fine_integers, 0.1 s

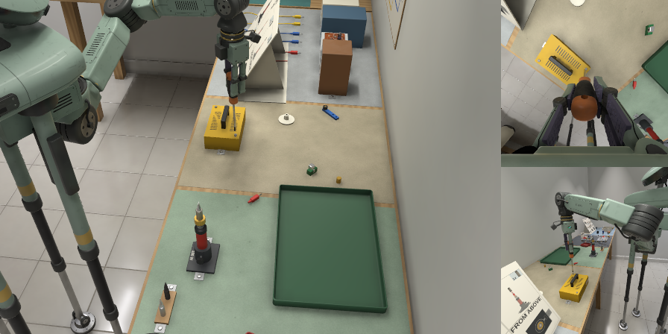R 613 -236 231, 0 0 -100, -26 -96 0, 30. Base. Camera -290 -1069 1038, 56 48 -67, 65 -76 0
61297,-23564,23120,31127,-4176,2,3047,0,0,0

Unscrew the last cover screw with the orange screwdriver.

61807,-22468,24920,29802,-9909,-1,0,-1,16,0
